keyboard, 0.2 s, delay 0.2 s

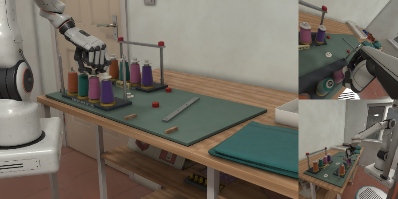R -223 336 1519, 3 100 2, 97 -2 -25, 4, tips 25 47 152, 26 79 154, 9 64 89, -14 61 79, -31 59 72. Base. Camera 466, -1 28 96, 100 3 0

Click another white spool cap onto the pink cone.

> r8 w1 x4
